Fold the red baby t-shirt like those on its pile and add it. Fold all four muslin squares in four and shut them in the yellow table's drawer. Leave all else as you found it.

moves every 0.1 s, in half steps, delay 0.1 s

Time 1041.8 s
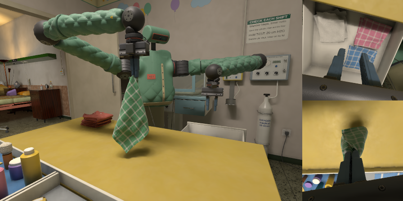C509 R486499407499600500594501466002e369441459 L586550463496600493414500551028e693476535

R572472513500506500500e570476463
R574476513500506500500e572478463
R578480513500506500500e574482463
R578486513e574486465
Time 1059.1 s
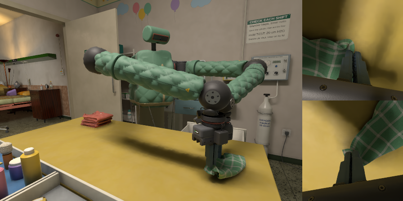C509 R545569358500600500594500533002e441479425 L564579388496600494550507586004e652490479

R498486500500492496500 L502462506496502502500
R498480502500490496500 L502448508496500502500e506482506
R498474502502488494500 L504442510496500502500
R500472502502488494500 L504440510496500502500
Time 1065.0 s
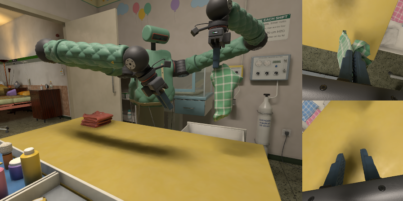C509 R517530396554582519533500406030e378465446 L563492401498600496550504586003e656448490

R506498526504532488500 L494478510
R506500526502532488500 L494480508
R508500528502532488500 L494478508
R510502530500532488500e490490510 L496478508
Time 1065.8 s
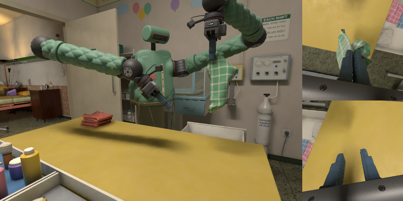C509 R520531406571570490487500401030e367459455 L560484403499600498550502586003e654444489

R512504528498526488500e514482496 L494486508
R512506528498526490500e502516494 L496486508
R512506528498526490500e492552492 L494488506502500500500
R512506528498526490500 L494486506
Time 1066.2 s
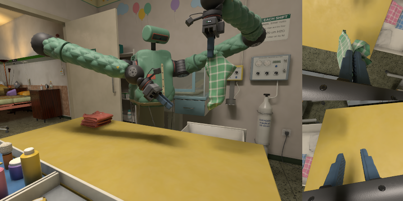C509 R522533412573564475468500405030e367455456 L559482405499600499550502586003e653443489

R512504526496524490500 L494488508
R512502522496522492500 L498488508
R512502518496516494500 L500490508
R510500512496512496500 L500492506
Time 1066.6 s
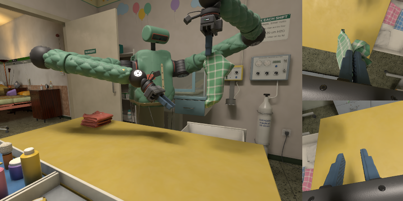C509 R524534416571559462453500412030e364471456 L557480405500600499550501586003e652442489

hold
R502498504500502498500
hold
hold
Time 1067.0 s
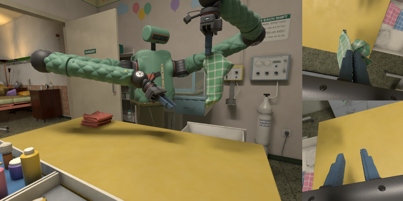C509 R525535417571557459449500414030e364476455 L557480405499600499550501586003e652441488

hold
hold
R504496502 L506498504
R506496504 L506498506e494500494
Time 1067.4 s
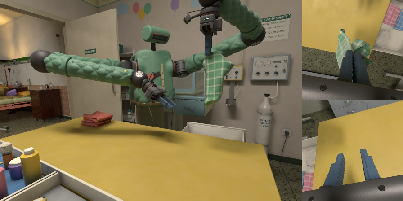C509 R525535417571557459449501414030e364476455 L557480405499600499550501586003e652441488

hold
R504498504 L502496504
hold
hold
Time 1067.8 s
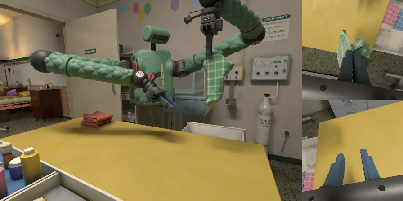C509 R525534417571557459449501414030e364476455 L558480406499600499550501586003e652440489

hold
hold
hold
hold
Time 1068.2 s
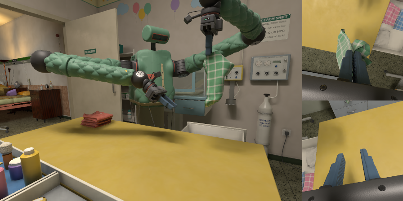C509 R525534417571557459449501414030e364476455 L558480406499600499550501586003e652441489

hold
hold
hold
hold
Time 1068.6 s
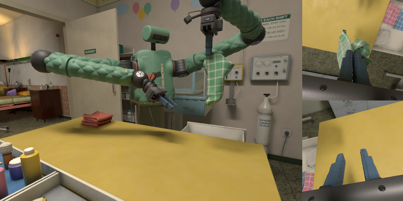C509 R525534417571557459449501414030e364476455 L558480406499600499550501586003e652441489

hold
hold
hold
hold
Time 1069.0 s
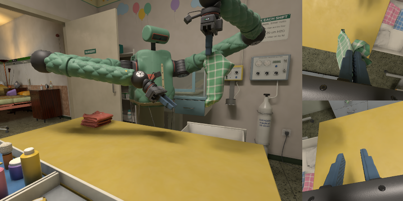C509 R525534417571557459449501414030e364476455 L558480406499600499550501586003e652441489

hold
hold
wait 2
R510492496496500494503
R520486490492500488509
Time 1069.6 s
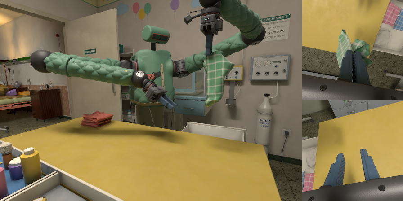C509 R525534417571557459449501414030e364476455 L558480406499600499550501586003e652441489

R530480482488500482500
R540474476486500478503
R546476471486500476500
R548478471486500476500e530572482
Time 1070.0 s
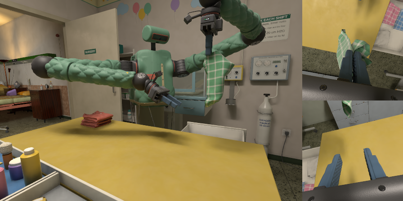C509 R531531413577546455449500414042e366485453 L558480406499600499550501586003e652441489

R548484471486500476500e532580484
R550486473486500478500e540586484
R550490471488500480500e542588486
R552492473488500482500e546586485
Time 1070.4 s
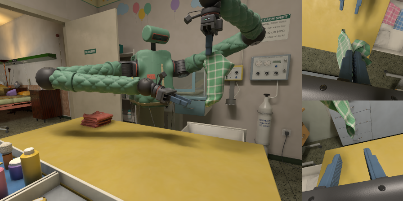C509 R541528406583528452450500414042e371500450 L558480406499600499550501586003e652441489

R552496473492500486500e550564481
R552498473
R546500475
R538504482 L502496504
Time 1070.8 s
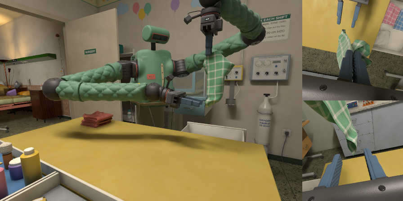C509 R551527400585518451450500414042e380511447 L558480406500600499550501586003e652440489

R526504488
R518502494
R508500498
hold
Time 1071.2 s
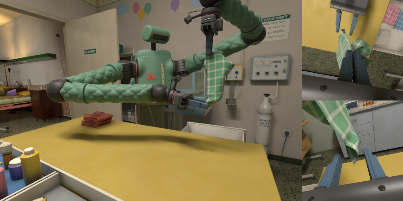C509 R557529397585518450450500414042e386513444 L558480406499600499550501586003e653440489

R500496502
hold
R502496502500500500489
hold
R502496502500500500478
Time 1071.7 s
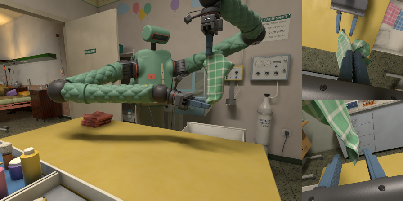C509 R558529396585518450450500414039e387513444 L558480406499600499550501586003e653440489

hold
R502496500498502498480
hold
R500496502500500500500
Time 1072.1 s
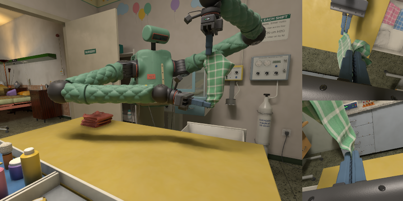C509 R558529396585517450449500414002e387514444 L558480406499600499550501586003e653440489

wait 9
R500498502
hold
hold
hold
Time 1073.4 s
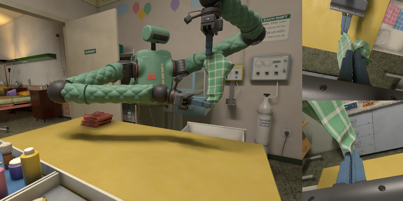C509 R558529396585517450449500414002e387514444 L558480406499600499550501586003e653440489

R486494510502500504500
R472490520506500510500
R454484531510500518500e468402498
R444480537514498524500e466372500
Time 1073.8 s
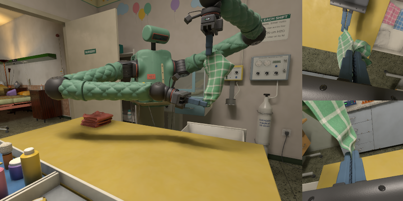C509 R554528398584522450449500414002e384510444 L558480406499600499550501586003e653440489

R440474537516500528500e462382508
R442472537516500528500e468392510
R446466537516500530500e476402514 Le492508490
R448464535518500530500e482408514
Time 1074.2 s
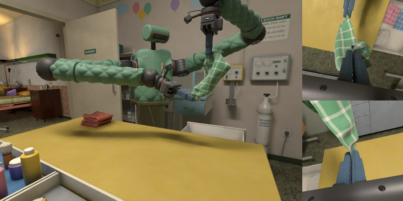C509 R542523406578542454449500414002e376486446 L558480406499600499550501586003e653440489

R452454533518498530500e488398516
R456452531516498530500
R460450528516500530500
R466444526518500532500
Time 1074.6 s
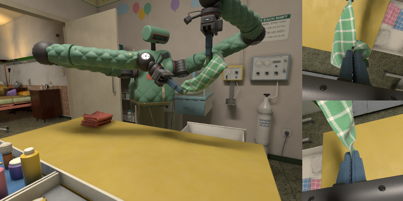C509 R531514412567563461450500414002e371467451 L558480406499600500550501586003e653440489

R470444524518500530500
R472440522516500530500
R474438520516500530500
R480438520516500530500e532442498
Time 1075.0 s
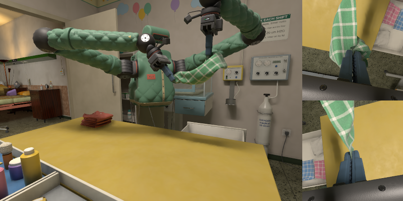C509 R524503416552580469449500414002e371450454 L558480406499600499550501586003e652440489

R484432518516500530500e540440496
R488434516516500530500e544446491
R490436512516500526500e544452491
R494446510512500522500e542464490 L502498502500500500536
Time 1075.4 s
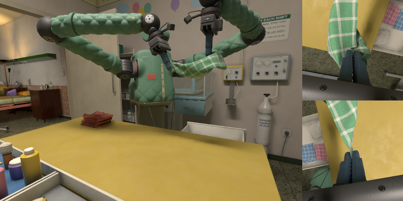C509 R521490419534592480449500414002e377437455 L558480406499600499550501586003e652440489

R496456506508500516500e536476490
R498470506506500512500
R500482504504500506500 L500496504
hold
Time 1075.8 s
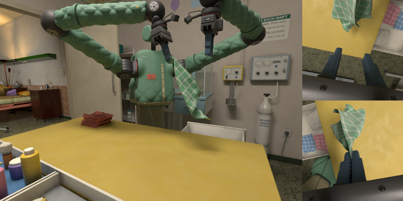C509 R520482420524596486450500414002e383430455 L558480406500600500550501586039e652440489

hold
R500498502
hold
hold
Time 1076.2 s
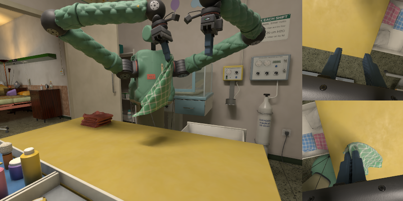C509 R520482420524596486450500414002e383430455 L558480406500600500550501586039e652440489

hold
hold
hold
L498498502
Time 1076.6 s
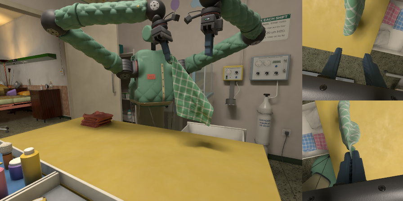C509 R520482420524596486450500414002e383430455 L558480406500600500550501586039e652440489

hold
hold
hold
hold
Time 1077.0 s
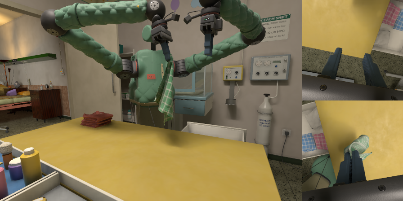C509 R520482420524596486450500414002e383430455 L557480406500600500550501586039e652440489

L502496504
hold
hold
hold
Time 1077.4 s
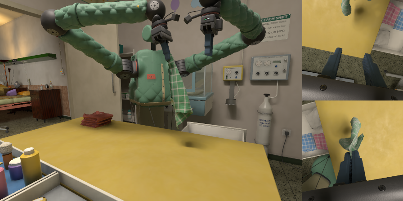C509 R520482420524596486450500414002e383430455 L558480406500600500550501586039e652440489

hold
hold
hold
hold
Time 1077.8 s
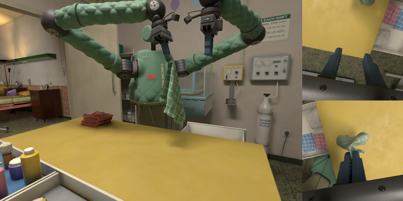C509 R520482420524596486450500414002e383430455 L558480406500600500550501586039e652440489

hold
hold
hold
hold
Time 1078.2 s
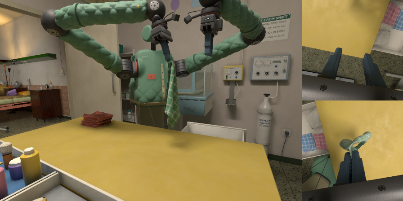C509 R520482420524596486450500414002e383430455 L558480406500600500550501586039e652440489

hold
hold
hold
hold
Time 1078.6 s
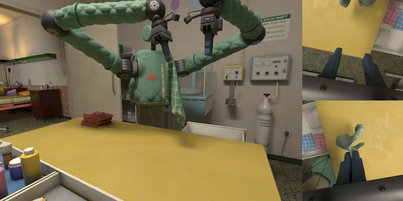C509 R520482420524596486450500414002e383430455 L558480406500600500550501586039e652440489

hold
hold
hold
hold
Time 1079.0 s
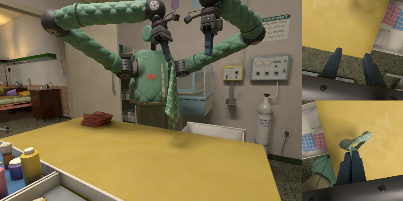C509 R520482420524596486450500414002e383430455 L558480406500600500550501586039e652440489

hold
hold
hold
hold
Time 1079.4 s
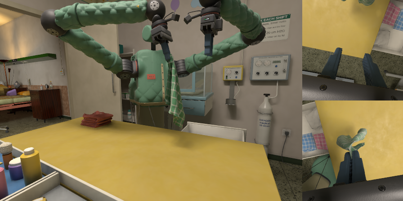C509 R520482420524596486450500414002e383430455 L558480406500600500550501586039e652440489

hold
hold
hold
hold
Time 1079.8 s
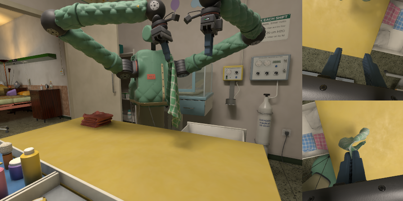C509 R520482420524596486450500414002e383430455 L558480406500600500550501586039e652440489

hold
hold
hold
hold
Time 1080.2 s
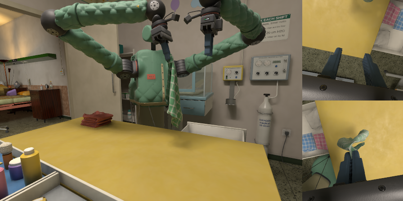C509 R520482420524596486450500414002e383430455 L558480406500600500550501586039e652440489

hold
hold
hold
hold
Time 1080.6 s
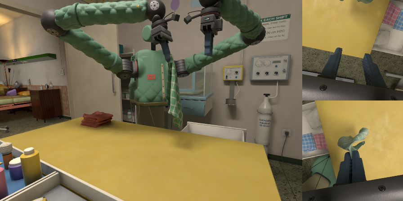C509 R520482420524596486450500414002e383430455 L558480406500600500550501586039e652440489

hold
hold
hold
hold
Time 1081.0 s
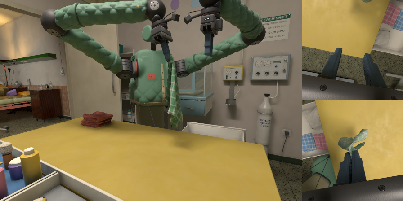C509 R520482420524596486450500414002e383430455 L558480406500600500550501586039e652440489

hold
hold
hold
hold
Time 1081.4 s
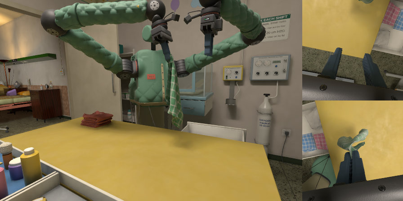C509 R520482420524596486450500414002e383430455 L558480406500600500550501586039e652440489

hold
hold
hold
hold
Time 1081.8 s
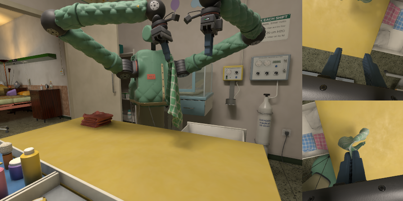C509 R520482420524596486450500414002e383430455 L558480406500600500550501586039e652440489

hold
hold
hold
hold
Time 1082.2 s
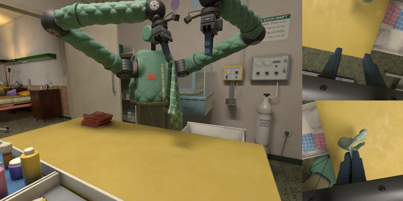C509 R520482420524596486450500414002e383430455 L558480406500600500550501586039e652440489

hold
hold
hold
hold
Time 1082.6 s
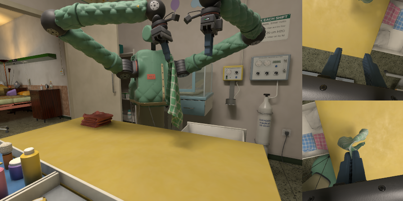C509 R520482420524596486450500414002e383430455 L558480406500600500550501586039e652440489

hold
hold
hold
hold
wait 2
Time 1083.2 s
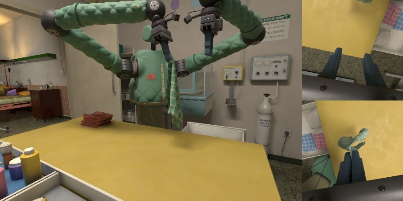C509 R520482420524596486450500414002e383430455 L558480406500600500550501586039e652440489

hold
hold
hold
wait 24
R500498502500494500500 L508504504502496502500
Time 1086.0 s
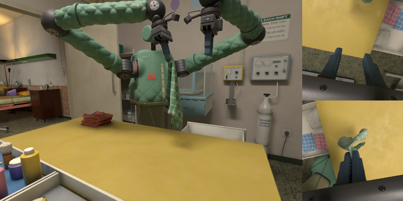C509 R520482420524596486450500414002e383430455 L558480406500600500550501586039e652440489

R502498502500486500500 L516510506504490506500
R502498502500476500500 L526518508506482510500
R502496502500470500500 L532524510506478514500
R502496502500466500500e506522486 L534530512506476516500
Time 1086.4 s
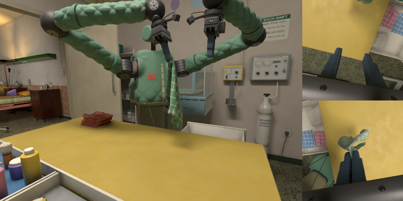C509 R520482420525596489458500409002e383432454 L560482406496600502544500590039e655443491

R502496504500466500500 L532532514506476518500
R502498504498466502500 L528528516506476518500
R500498504500466500500 L524530516506476518500
R500498502500466500500 L520530516504478518500
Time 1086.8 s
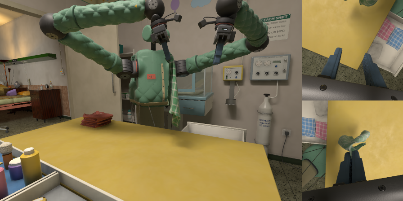C509 R520482420527596495482500402002e382435453 L567489408483598505528500596039e664451496

R498498502500466500500e512520486 L520534516502478520500e534540526
R500498504500466500500 L516532518502478520500
R500494504500466500500 L514532520502476520500
R500496502500466500500 L510534520502476522500
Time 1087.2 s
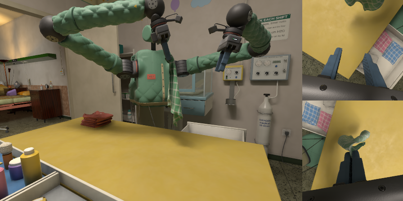C509 R520482420527596502506500400002e383439451 L571496411469595503512500599039e672458504

R500498500500466500500 L510536520500476522500
R500498502500466500500e518516484 L506540522498478522500
R500496504500468500500 L504540524498478522500
R498496504500466500500 L502542526498478524500
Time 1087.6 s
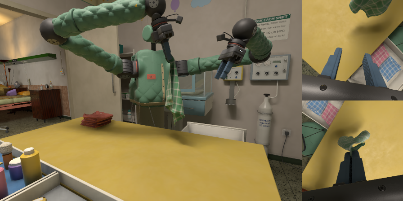C509 R520482420526596509531500405002e384442449 L573504415455589497495500600039e680467513

R498496502500466500500 L498540526496478524500e528544542
R498494502500466500500 L496542526494478524500e527542544
R498494502500466500500 L494542526494478524500e529544550
R496496502500468500500e520516486 L494542526494478524500e525546546
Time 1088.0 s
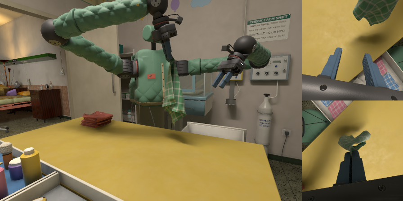C509 R520481420523596515553500415002e387444447 L574514420441580486478501598039e688475524

R498494502500466500500 L492538526492478524500e521542544
R498492502498466500500 L488534524490480522500
R498498502500466500500 L488536524490482522500
R496494500500466500500 L484532522490482522500
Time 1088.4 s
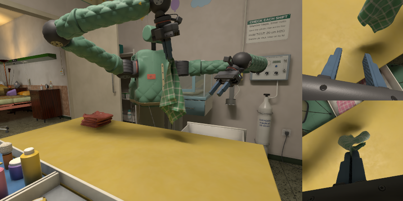C509 R520481420519596520572500431002e390446445 L572523425432568473463501593039e693483535

R496496500500466500500 L482530522490482522500
R496496502500466500500e524508486 L478528524490484520500
R498494502500466500500 L474528526488484520500
R498492504500468500500 L472524526488484518500
